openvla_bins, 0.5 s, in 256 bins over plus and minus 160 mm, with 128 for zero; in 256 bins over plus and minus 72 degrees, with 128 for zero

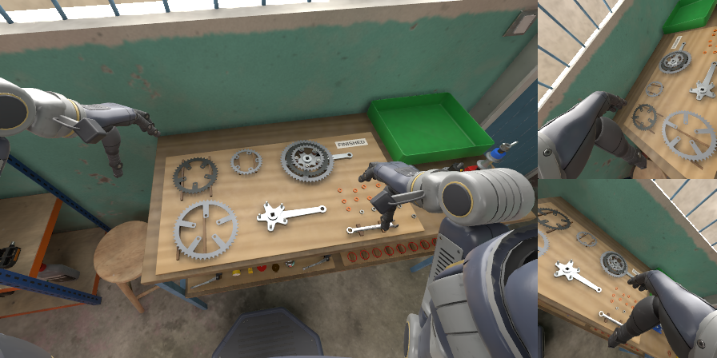R 228 46 534, 0 56 83, -15 -82 55, 96, tips 15 -12 123, 21 106 124, 4 106 125, -13 107 122, -28 104 102. L -277 -60 516, 0 55 83, -36 77 -52, 96, tips 15 12 123, 21 -106 124, 4 -106 125, -13 -107 122, -28 -104 102. Base. Camera 764, 0 -56 -83

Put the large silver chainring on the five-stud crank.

127 127 129 128 128 128 255 128 128 128 128 128 128 128 128 128 128 128 128 128 128 128 127 127 130 128 128 128 255 128 128 128 128 128 128 128 128 128 128 128 128 128 128 128 128 128 128
